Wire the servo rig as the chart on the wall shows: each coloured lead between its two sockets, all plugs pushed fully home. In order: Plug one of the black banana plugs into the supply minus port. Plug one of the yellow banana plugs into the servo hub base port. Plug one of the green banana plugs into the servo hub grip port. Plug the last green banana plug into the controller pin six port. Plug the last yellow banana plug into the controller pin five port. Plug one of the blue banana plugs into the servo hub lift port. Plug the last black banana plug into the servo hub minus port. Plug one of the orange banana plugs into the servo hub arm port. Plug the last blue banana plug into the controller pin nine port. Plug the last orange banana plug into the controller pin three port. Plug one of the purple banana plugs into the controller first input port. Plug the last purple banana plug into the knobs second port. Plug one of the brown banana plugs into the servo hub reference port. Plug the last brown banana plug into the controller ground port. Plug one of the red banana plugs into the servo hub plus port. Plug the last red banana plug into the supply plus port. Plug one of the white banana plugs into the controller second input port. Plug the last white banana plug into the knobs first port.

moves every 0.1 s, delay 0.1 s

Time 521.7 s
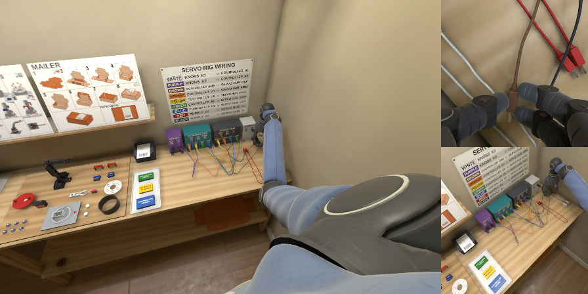C545 R566718477500600501409500541007t500482676i515513678m485511678e553665348 E466545

R497454498500499500500
R483463497500495500500
R467474495500492500500
R454486492499489500500
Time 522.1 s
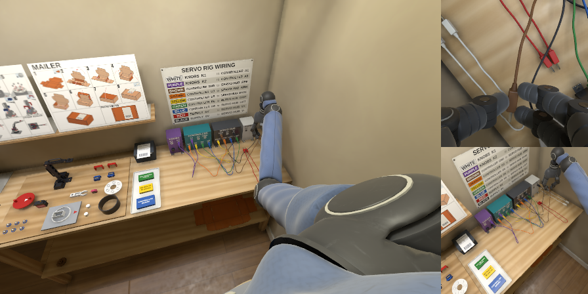C545 R561701477500600502407499536007t500482676i515513678m485511678e548663350 E466545

R448494491499487500500
R446498491500487500500
R447498492500487500500
R447498491499487500500
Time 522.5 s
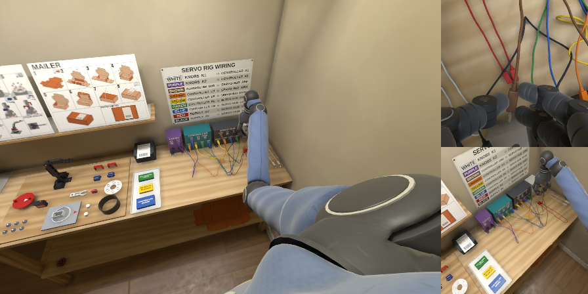C545 R538700473500600501402500518007t500482676i515513678m485511678e538665347 E466545

R447498491499487500500
R447498491500487500500
R446498491500487501500
R446498491500487501500
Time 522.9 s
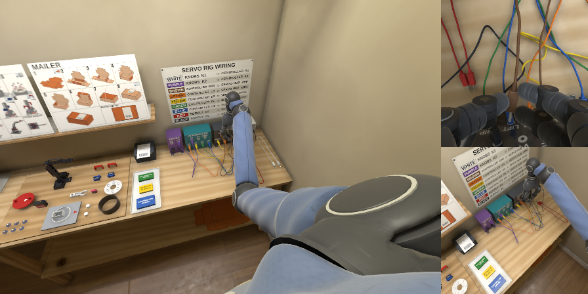C545 R515699470501600501400501497007t500482676i515513678m485511678e528665345 E466545

R446498491500487500500
R447498492499486500500
R449500493499487501500
R459507501500491501500
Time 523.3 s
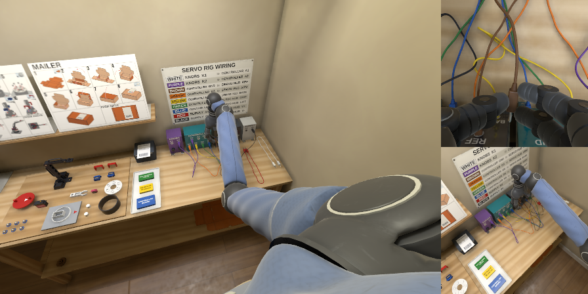C545 R491700467501600500403501477007t500482676i515513678m485511678e518663345 E466545

R472515509500494501500
R485518513500497501500
R494516513
R500508507
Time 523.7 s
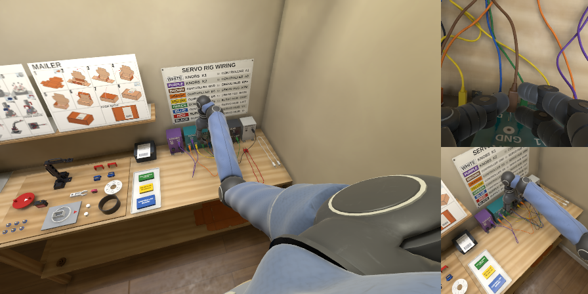C545 R480707471501600499405500469007t500482676i515513678m485511678e515659349 E466545

R500501501
hold
R500498498501500500500
R500498499
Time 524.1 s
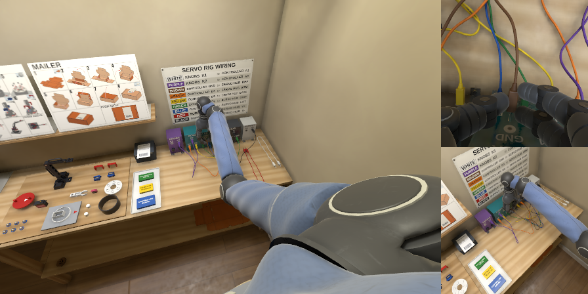C545 R480708472500600500405500469007t500482676i515513678m485511678e516658351 E466545

R499498503500499500500
R497497507
R497497508500499500500
R498497506
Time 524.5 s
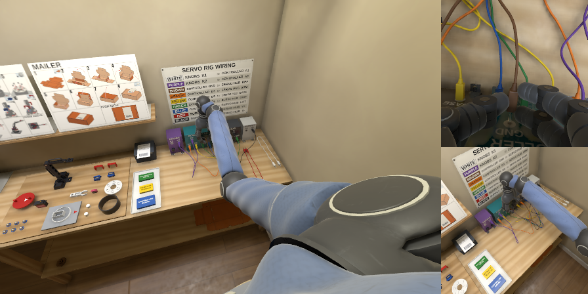C545 R479708475500600499405500468007t500482676i515513678m485511678e516656352 E466545

hold
R499498499
hold
R500498499
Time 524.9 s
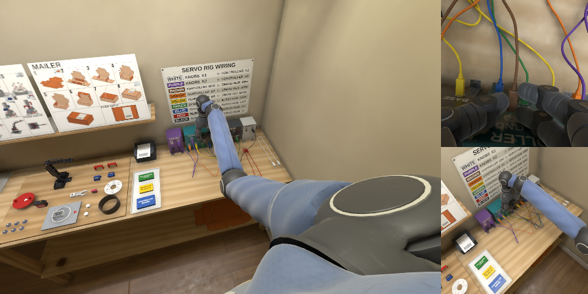C545 R479708476500600499405500468007t500482676i515513678m485511678e516655354 E466545

Rt500512496i500491497m500491496
R500498500t500520491i500485493m500485493
R499498502t500528486i500478490m500478489
R499498503500497500500
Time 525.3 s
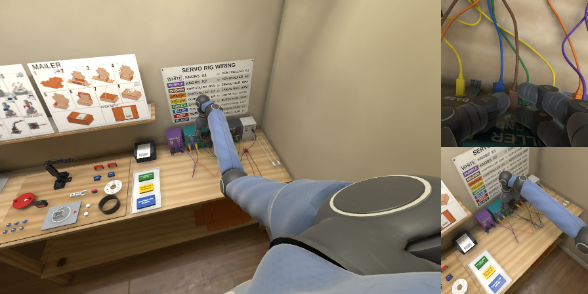C545 R479708476500600499405500468006t500483676i515512678m485511678e516655355 E466545

R499497504500495500500m500478489
R499497503501496500500
Rt500521490i500483493m500483492
R499497500t500507497i500494498m500494498
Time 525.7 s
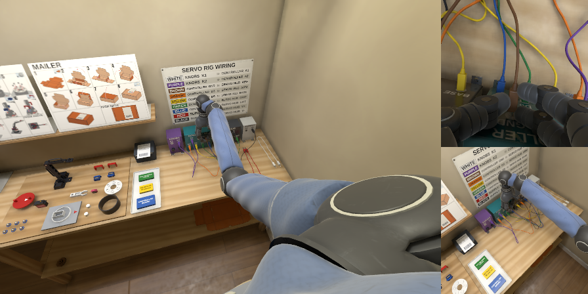C545 R479708478501600499407500462005t500484676i515512678m485511678e517654356 E466545

R499497499t500499500i500501500m500501500
R499498498t500498500i500502500m500502500
Rt500497500i500503500m500503500
R499498499
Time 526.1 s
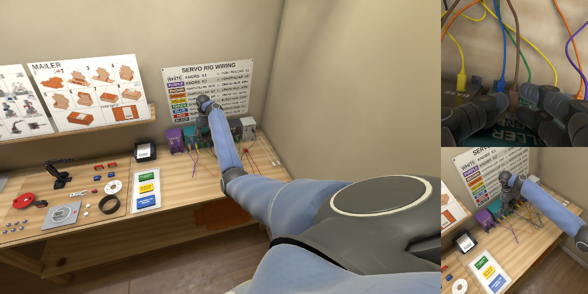C545 R479708477500600500407500462010t500481677i515514678m485512678e517654355 E466545

R499498498500502500500
R502501490500507500500t500501500m500502500
R504503483500512500500t500504500i500495500m500501500
R503503486500509500500t500505500
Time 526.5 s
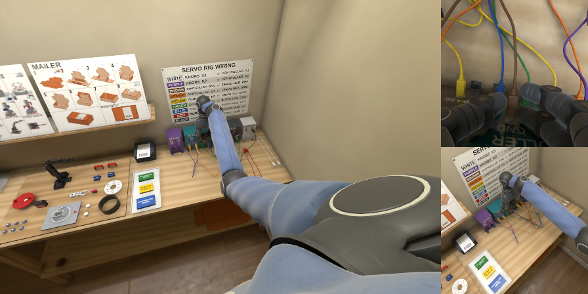C545 R479709474500600500405500469012t500480676i515516678m485514678e517655354 E466545

R501500494t500505500i500494500
R500499498500501500500t500499500i500494500
R500499499t500504499i500497499m500496499
Rt500512495i500492496m500490496
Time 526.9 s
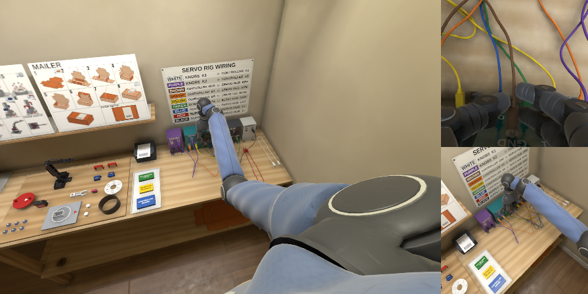C545 R480710472500600500403500475007t500483677i515509679m485515678e517659350 E466545

Rt500515494i500491495m500489496
R499498499m500489496
R499497500t500513494i500491496m500488495
R499497502t500514494i500490496m500487495
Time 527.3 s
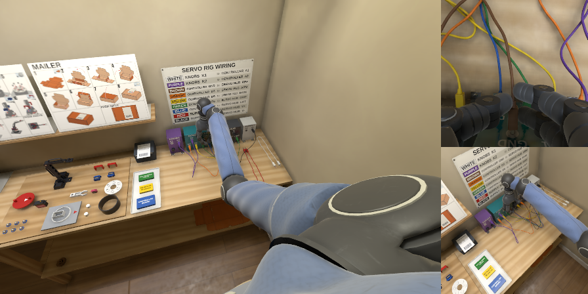C545 R480710472500600500403500475002t500486676i515507677m485513678e517659350 E466545

R498497504t500517492i500488495m500485494
R497496505t500519491i500487494m500483493
R498496505t500522489i500485493m500481492
R498496505t500525487i500483491m500479490
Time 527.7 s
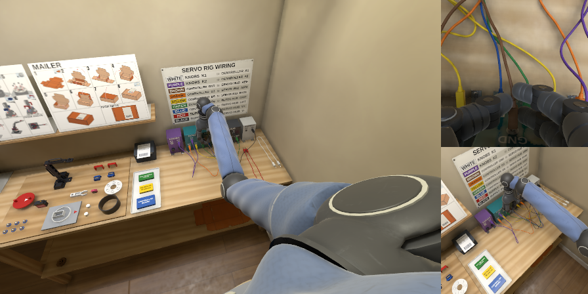C545 R480710474500600499403500475001t500486676i515506677m485513678e517657352 E466545

R497496505i500482491m500478490
Rt500525487
R498496502
hold
Rm500477490
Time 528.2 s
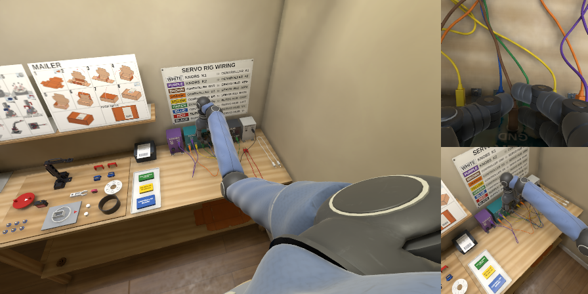C545 R479710475500600499403500476000t500487675i515505677m485513678e517657353 E466545

hold
R499497500
R500498498i500483491m500478490
R501498498t500518491i500490494m500484493
Rt500503498i500504499m500497498
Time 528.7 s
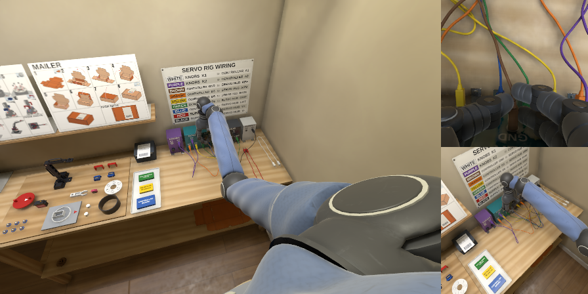C545 R480710474500600500403500475000t500487675i515505677m485513678e517657352 E466545

Rt500493501i500513501m500505500
Rt500491502i500514502m500506500
Rt500491502i500512502m500506500
Rt500495501i500505501
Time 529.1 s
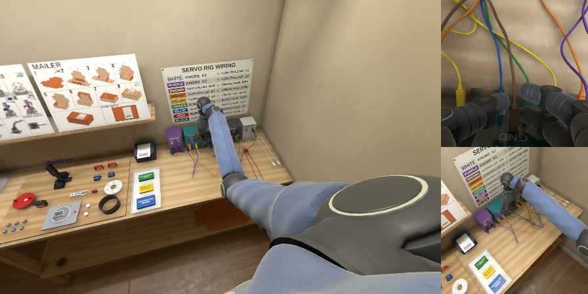C545 R480710474500600500403500475014t500481676i515517678m485518678e517657352 E466545

Rt500499500i500501500m500501500
hold
R499498499i500499500
hold
R500498498
R501495497
R502484493
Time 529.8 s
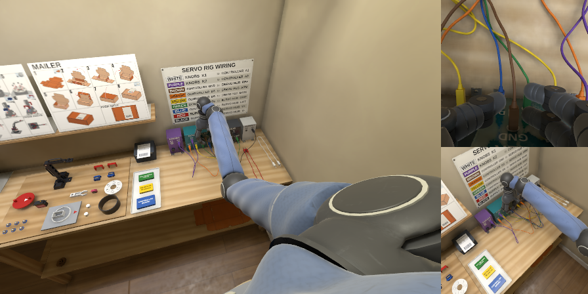C545 R480710474500600500403500475019t500478677i515520678m485520678e517657352 E466545

R506475491
R522477494500499500500
R540486500
R551494505500499500500
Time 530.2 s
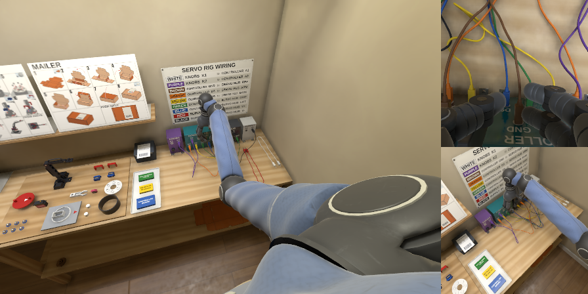C545 R485702472500600500403500474019t500478677i515520678m485520678e516659349 E466545

R553498507500498499500
R554498508500498499500
R553498508
R553499507500499499500
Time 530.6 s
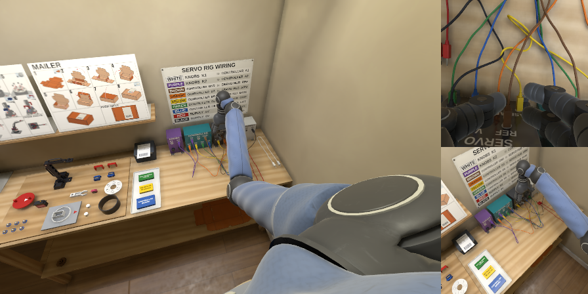C545 R508701475500600500404500472019t500478677i515520678m485520678e523660351 E466545

R554499507500498499500
R553502507
R550505507500499500500
R538509505
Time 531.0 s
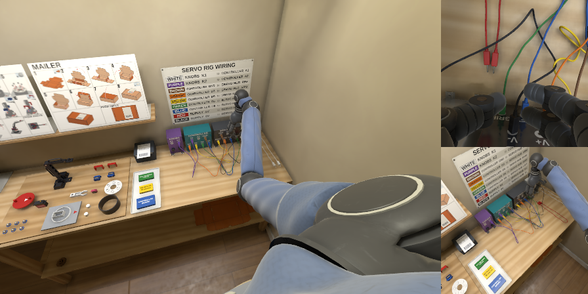C545 R532702479500600500404500470019t500478677i515520678m485520678e533659354 E466545

R524511504
R511507501
hold
hold
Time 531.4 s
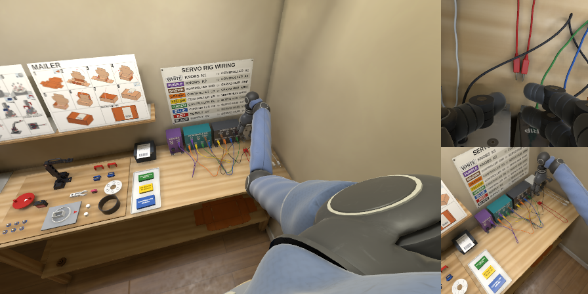C545 R544707482499600499405499470019t500478677i515520678m485520678e540658356 E466545

hold
R500500499501504500500
R502503500502508500500
R502504500503510500500
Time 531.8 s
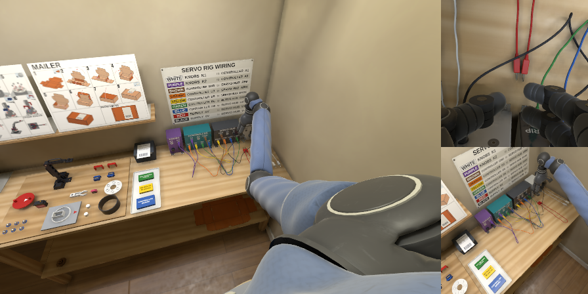C545 R544707482500600500404500472019t500478677i515520678m485520678e541659355 E466545

R502503499503510500500
R502504498503511500500
R502504499503511500500
R502504500503511500500
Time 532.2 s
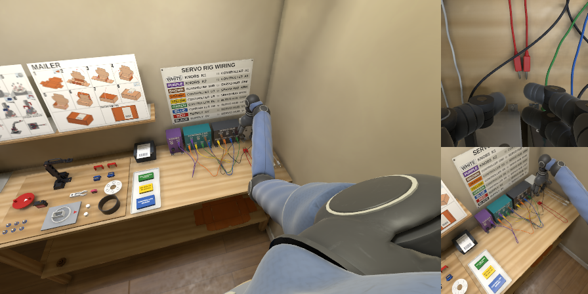C545 R545710482500600504401501488019t500478677i515520678m485520678e543661352 E466545

R502504500503511500500
R503504499503511501500
R503506499503510501500
R501517499502508500500
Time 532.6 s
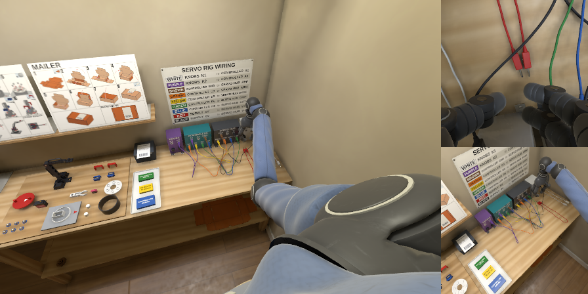C545 R546712483501600508400500505019t500478677i515520678m485520678e546663350 E466545

R500527499502505500500
R500527499
R500522498
R500516498
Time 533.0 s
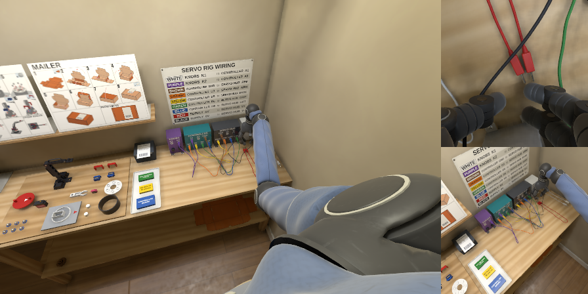C545 R546723483501599510401500513019t500478677i515520678m485520678e549665347 E466545

R500512498
R504506500
R509501501
R512498501500501500500
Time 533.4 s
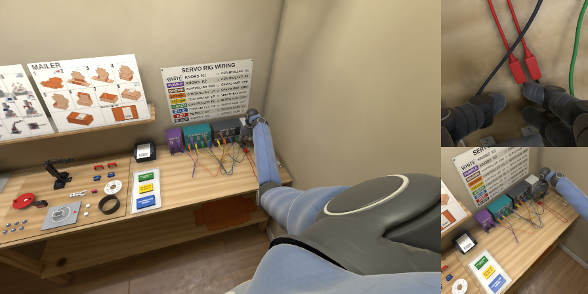C545 R547729483501599510401500513019t500478677i515520678m485520678e551665347 E466545

R512498500500502500500
R512498499500502500500t500501499
R513498498500502500500
R512498496501502500500
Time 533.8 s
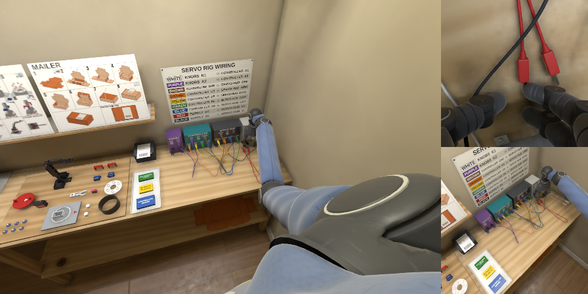C545 R552729484501599510401500515018t500479677i515520678m485520678e553665348 E466545

R510496496500502500500
R502491497499499500500
R495486498499496500500t500499501
R490486498497494500500
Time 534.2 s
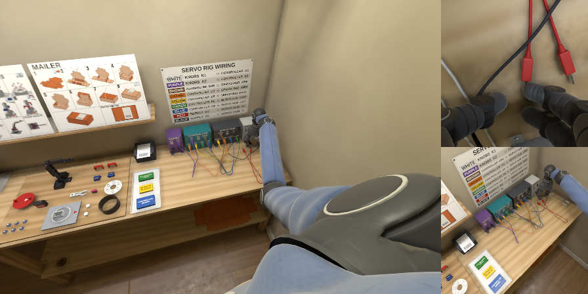C545 R556728483501600510401500517017t500480676i515520678m485520678e554665347 E466545

R490487497495492500500
R490488496495491500500
R490489496495491500500
R489491494496490500500
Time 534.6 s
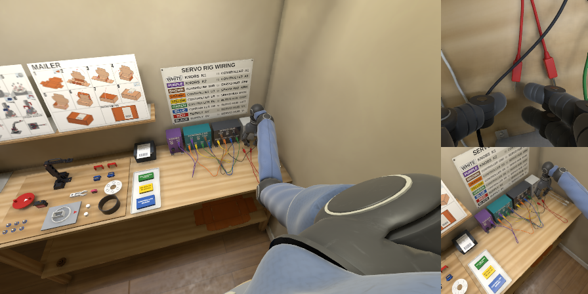C545 R552723482500600504400500505018t500479677i515520678m485520678e550663350 E466545

R487493493498489500500
R486494492499489500500
R487495492499490500500
R489496493500491500500
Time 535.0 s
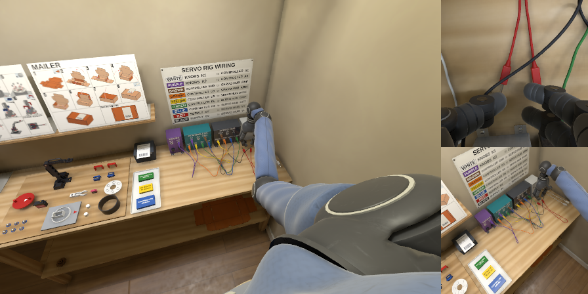C545 R547720479500600500401500489018t500479677i515520678m485520678e546662351 E466545

R491496494500493500500
R495497496500496500500
R498498498
hold
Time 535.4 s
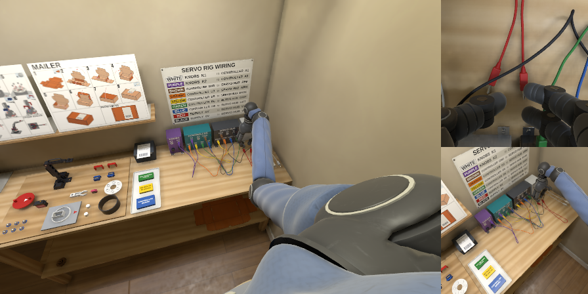C545 R543720478500600500402500479018t500479677i515520678m485520678e544663350 E466545

hold
R498498495500495500500
R496500491500491500500
R496505490500489500500
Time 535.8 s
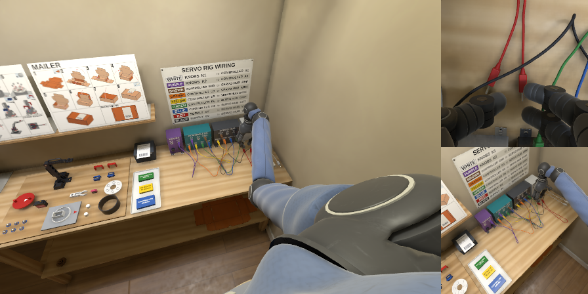C545 R543720476500600500404500473018t500479677i515520678m485520678e543663350 E466545

R496510490500489500500
R496514493500494500500
R496517496500498500500e508502498
R498516498
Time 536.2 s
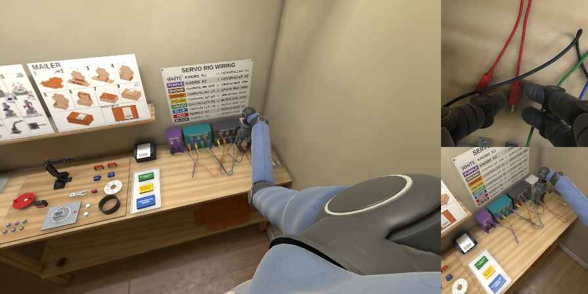C545 R541726473500600500407500462018t500479677i515520678m485520678e543665347 E466545

R499512498
R500505499
Rt500504500i500496500m500496500
Ri500495500m500495500
